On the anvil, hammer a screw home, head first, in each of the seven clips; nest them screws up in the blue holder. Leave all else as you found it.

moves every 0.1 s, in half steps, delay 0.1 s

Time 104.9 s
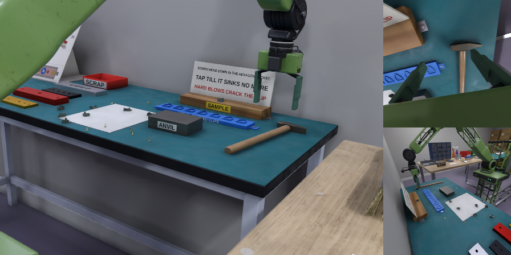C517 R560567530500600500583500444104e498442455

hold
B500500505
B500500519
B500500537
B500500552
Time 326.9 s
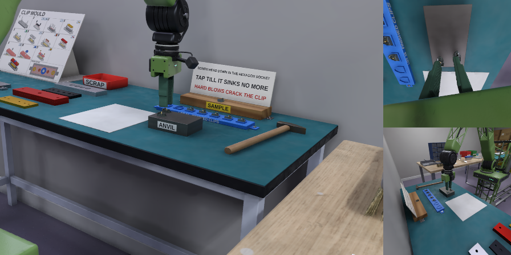C517 R483572520501600500465500406028e454418456

R490516480499528503500
R496512493500514500500
hold
hold
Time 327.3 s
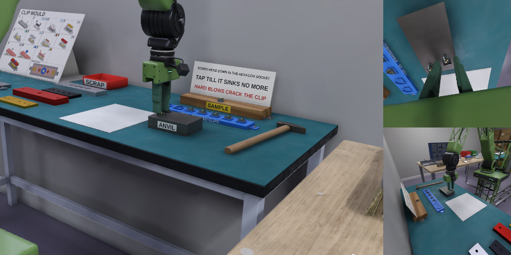C517 R481575516500600500449500414028e454417455

hold
R502508499
R503516501
R503514501500502500500
R500506500
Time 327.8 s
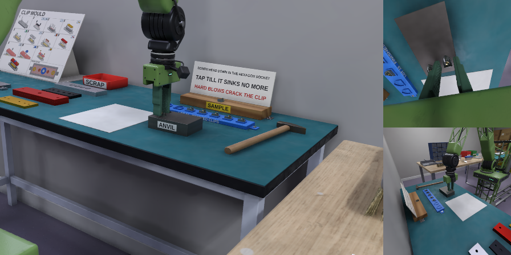C517 R481577516500600500449500414028e455418456

hold
R500502500500500500489
hold
hold
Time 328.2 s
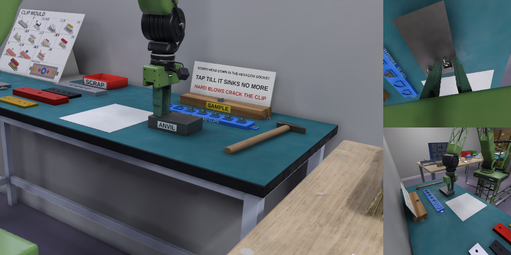C517 R481578516500600500448500414022e455419456

hold
hold
hold
R499482503500492500500
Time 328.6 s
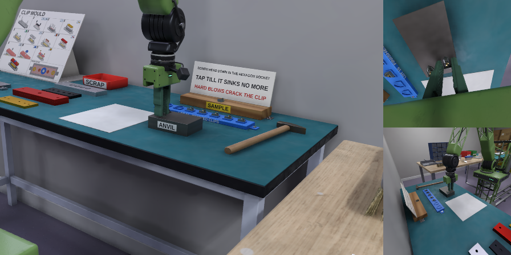C517 R481578516500600500448500414019e455419456

R502466506500484500500
R506464525500468500500
R512474545498452501500
R515488560500444500500
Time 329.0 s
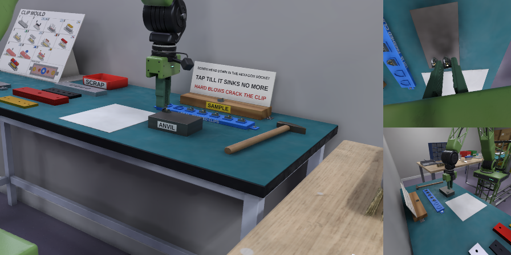C517 R482571520500600500465500406019e454417454

R517498563500440500500
R516508566500438500500
R517512567500438500500
R516516566502440499500
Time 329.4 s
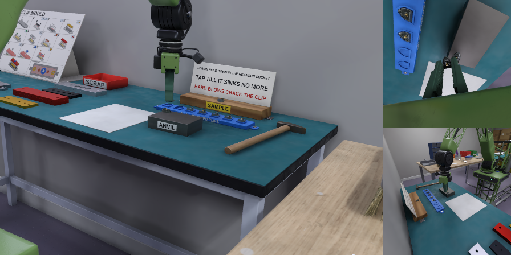C517 R486571534500600499510499401019e455422461

R518520565502440499500
R517522563500438500500
R516522561500438500500
R515524560501442502500
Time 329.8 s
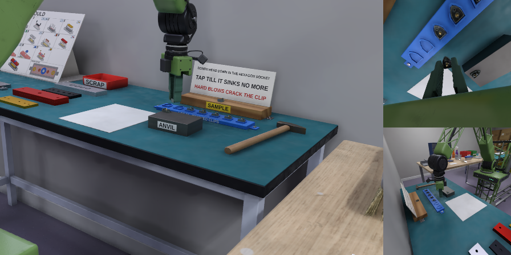C517 R489576548500600499554499416019e457431470

R513524553501446502500
R512524540502458499500
R506520525502472499500
R502510511500486500500
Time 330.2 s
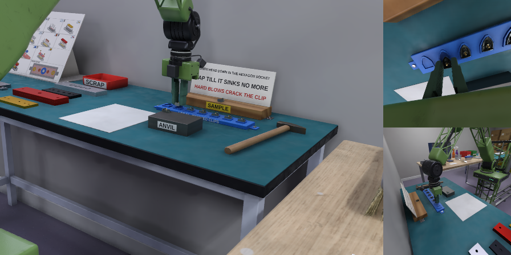C517 R492581558500600500580500440019e460441477

R500504504500496500500
R500500500
hold
hold
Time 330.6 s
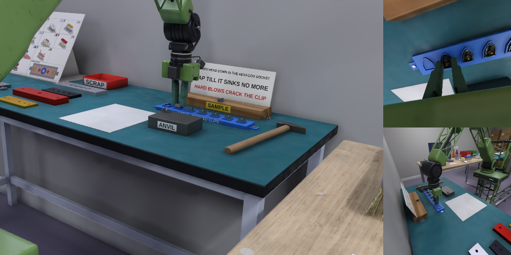C517 R492582559500600500583500444019e460442479

R501504502502500499500
R501508502503500498500
R500508500
R500504500500500500506
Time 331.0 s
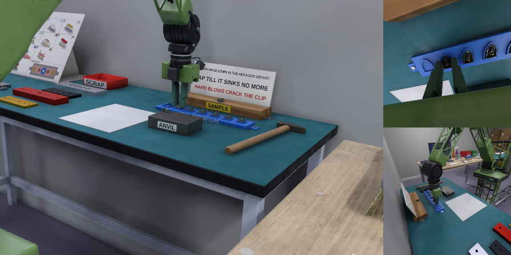C517 R492583559501600501583500443019e460442479

hold
hold
hold
hold
hold
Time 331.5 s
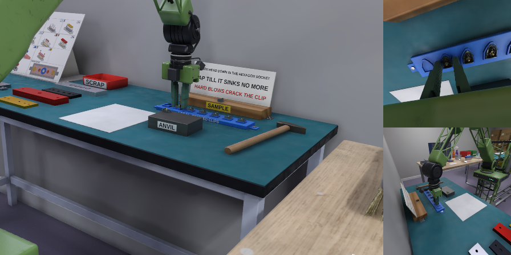C517 R492583559501600501583500444025e460442479

R500486500500504500500
R498470497500512500503
R495464482500532500500
R491470468500550500500
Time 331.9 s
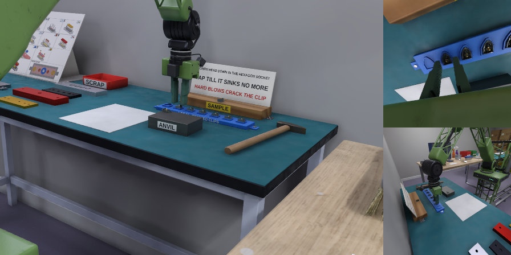C517 R492579558501600501578500438028e459441477

R489476457500558500500
R489480453500560500500
R489484450500560500500
R486488449498562501500
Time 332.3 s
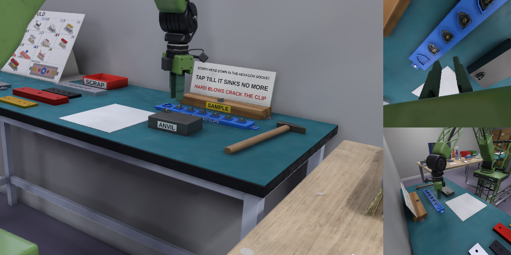C517 R490574549501600501544500410028e457433471

R486492449498562501500
R486494449498562501500
R486494449500562500500
R486498449500560500500
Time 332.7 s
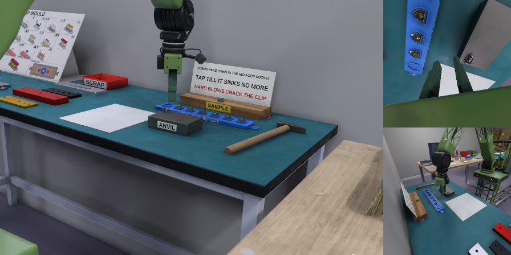C517 R487572538500600500498500400028e456426465

R488504451498558501500
R489508457500554500500
R492514469500542500500
R496514483500528500500
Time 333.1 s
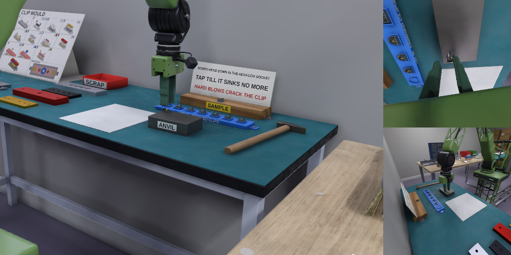C517 R484573528501600500457500410028e455421460

R500510493498514501500
hold
R500502500500502500500
hold
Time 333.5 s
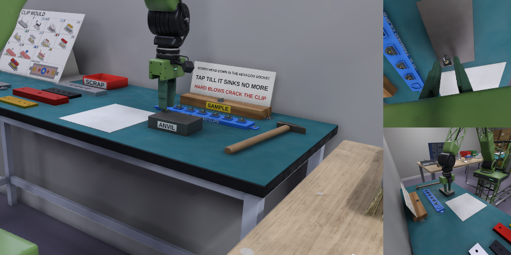C517 R484575526500600499449500414028e455422460

R500500500
R500500500
R498508501
R499516503
R499514503
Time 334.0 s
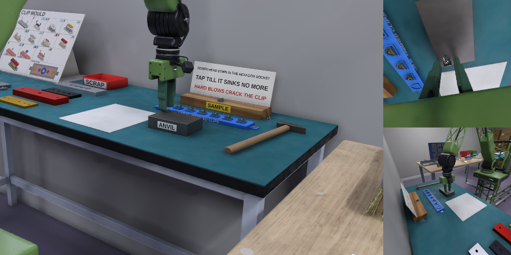C517 R484575526500600500448500414028e455422460

R500506500
hold
R500500500500500500489
hold
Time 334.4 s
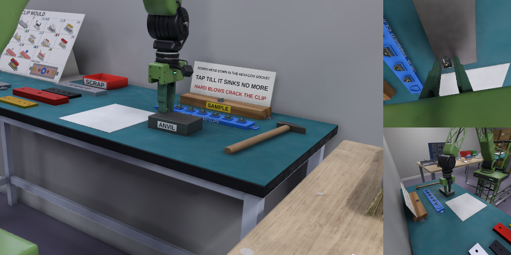C517 R484577527500600500448500414028e456423461

R500500500
hold
hold
hold
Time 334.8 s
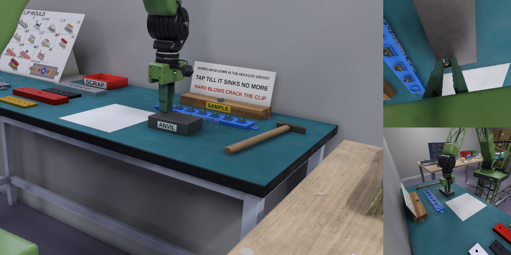C517 R484577527500600500448500414019e456423461

R500488504500494500500
R500476512500484500500
R500478529500466500500
R499490546500450500500
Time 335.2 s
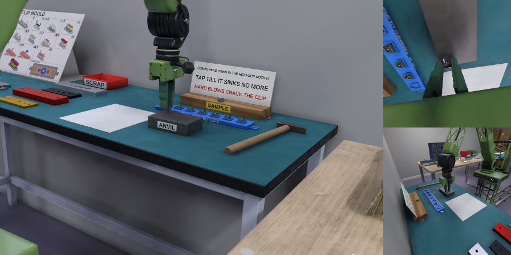C517 R484575528500600500453500412019e455422460

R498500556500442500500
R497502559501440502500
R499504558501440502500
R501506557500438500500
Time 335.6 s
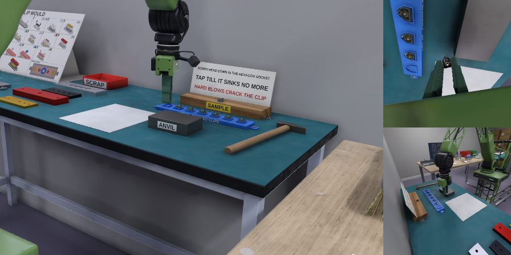C517 R483574539500600500493500400019e454426465

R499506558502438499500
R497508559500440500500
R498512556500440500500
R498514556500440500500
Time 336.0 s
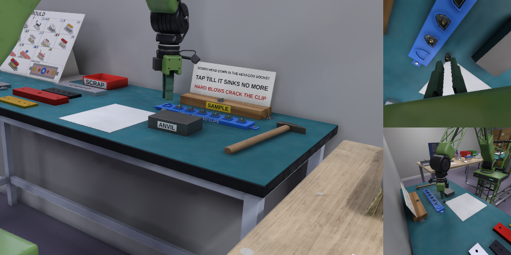C517 R483575552500600499539500408017e454433473

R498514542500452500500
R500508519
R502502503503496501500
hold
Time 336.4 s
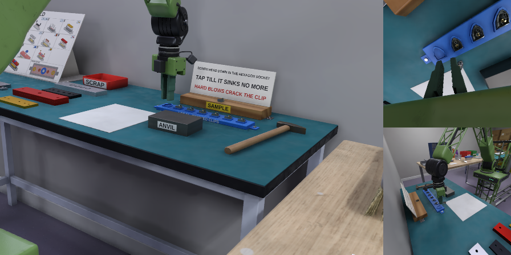C517 R483578560500600499566499425017e454439478

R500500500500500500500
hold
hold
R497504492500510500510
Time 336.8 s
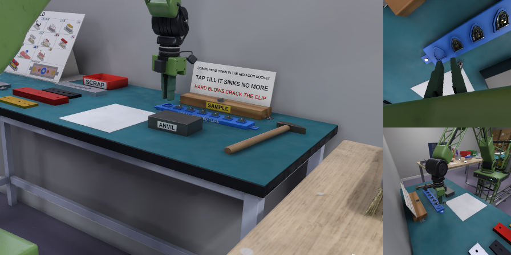C517 R483578560500600500567500425017e454439478

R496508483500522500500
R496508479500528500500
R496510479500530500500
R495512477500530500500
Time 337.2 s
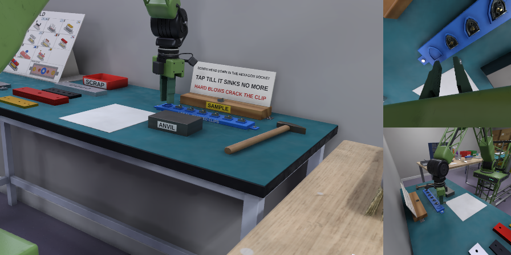C517 R482579557500600500556500417027e454438477

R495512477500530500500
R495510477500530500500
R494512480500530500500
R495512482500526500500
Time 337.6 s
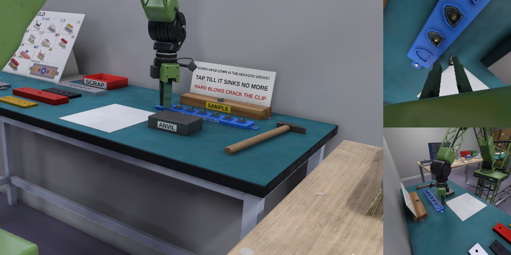C517 R481581553500600500535500406027e454436476

R497510488500520500500
R498504494500512500500
hold
hold
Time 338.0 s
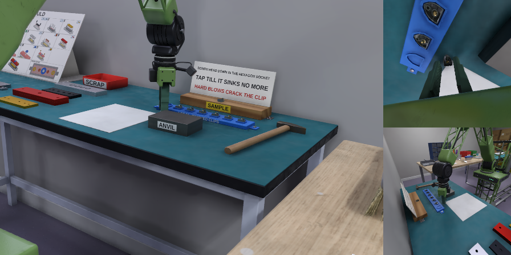C517 R480583550500600500520500402027e454436475

R499502498500506500500
R498506497500512500500
R497510499
R498512501500504500500
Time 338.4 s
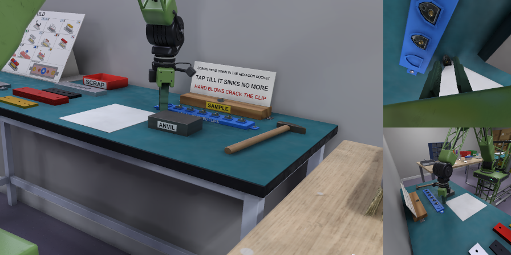C517 R480584549500600500516500401027e454436475

R500508500
R502504499
hold
R500502500500500500490
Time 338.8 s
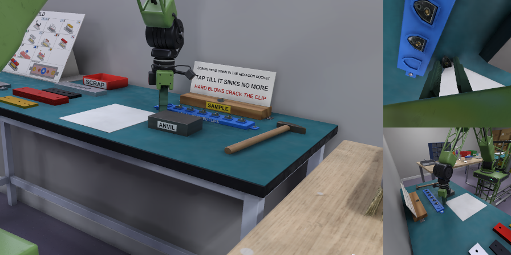C517 R480586549500600500514500401027e454437476

hold
hold
hold
hold
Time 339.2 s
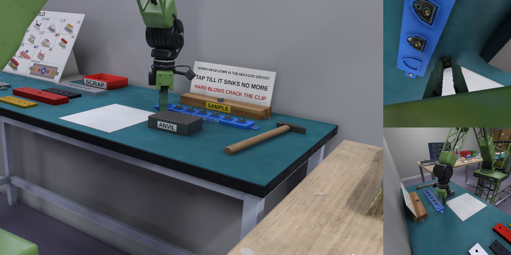C517 R480586549500600500514500401019e454437476

hold
R499484503500494500500
R500472504500488500500
R502472511500478500500
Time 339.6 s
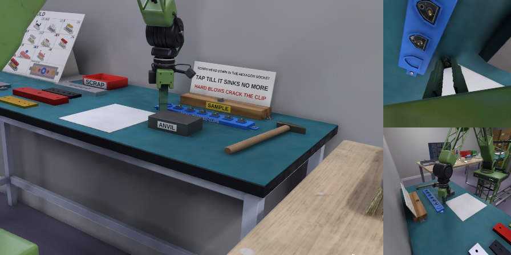C517 R480584550500600500517500401019e454436476

R504484517500470500500
R503492524500466500500
R505494526500466500500
R505498526500466500500
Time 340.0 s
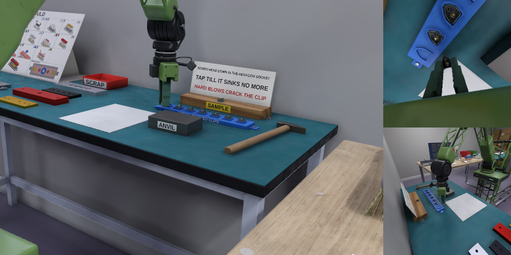C517 R481580554500600500539500408019e453436475

R506500527500466500500
R503502527500466500500
R503504527500468500500
R505504526500468500500
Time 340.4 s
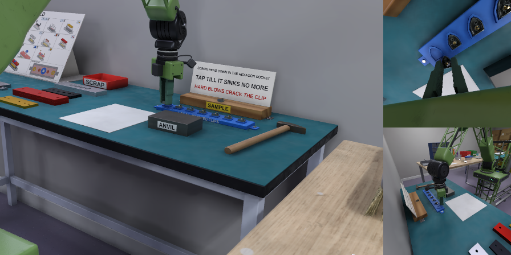C517 R482580559500600500561500421019e453439478

R505506526500466500500
R504506521500470500500
R504506517500478500500
R501506509500488500500
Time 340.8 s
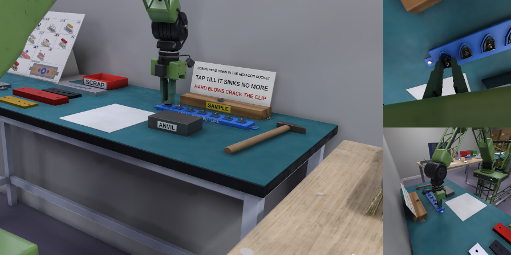C517 R483581565500600500578500437019e454443481

hold
R500498500
hold
hold
R501500502503498501500
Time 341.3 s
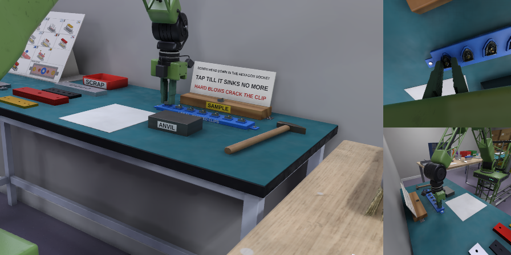C517 R483582565500600500580500440019e454444482

R501502502506498501500
R500504500
R500508500501500502500
R500508500
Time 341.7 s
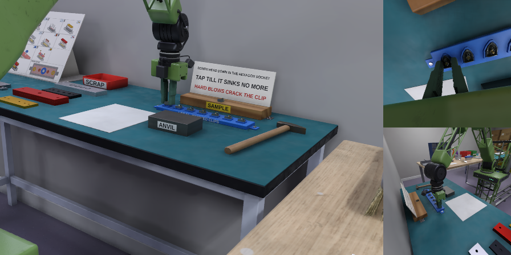C517 R483582565499600502580502440019e454443482

R502506499500500500505
R500504500
hold
hold
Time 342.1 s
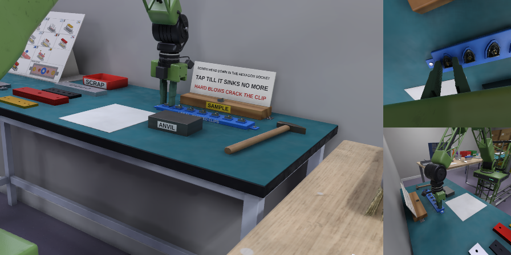C517 R482583566499600502580502441024e455444482

hold
hold
R503490498
R503472493500500500537
R504450481
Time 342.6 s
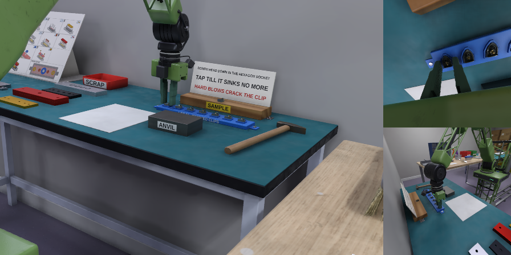C517 R483581565499600502580502440024e455443481

R506440465
R507434452499500498500
R509430447497500499500
R509432444497500499500
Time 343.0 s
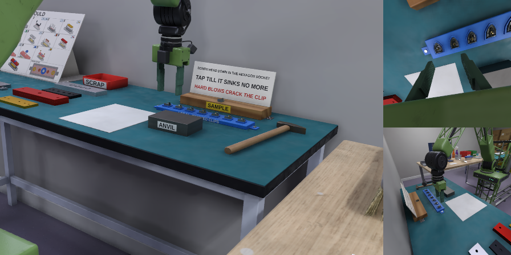C517 R484568557499600502580502441060e454434473

R511438447497500499500
R507456460
R505474471497500499500
R502490484
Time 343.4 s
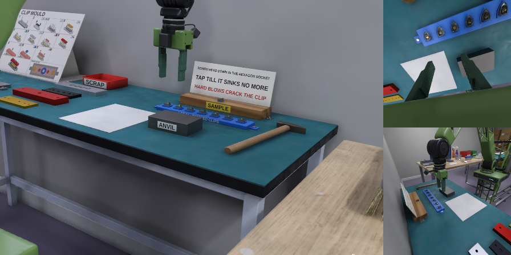C517 R486556547500600501580501440060e453423462

hold
hold
R500500500
hold
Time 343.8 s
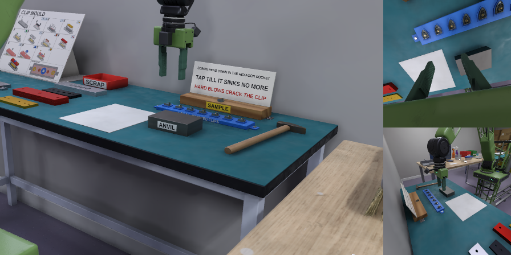C517 R486556546500600500580500440060e452422461

hold
hold
hold
hold
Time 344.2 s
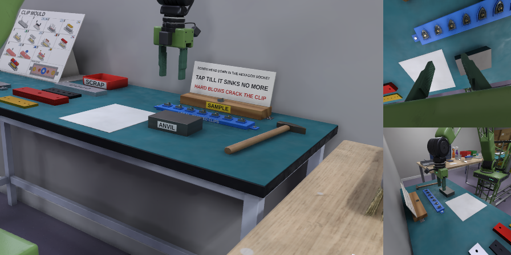C517 R486556546500600500580500440060e452422461

hold
hold
hold
hold
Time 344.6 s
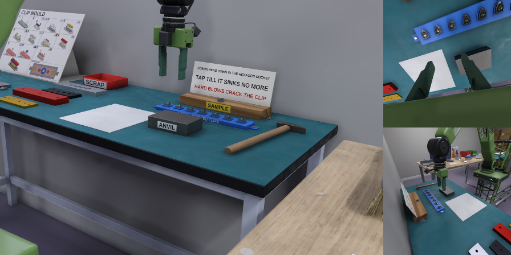C517 R486556546500600500580500440060e452422461

done
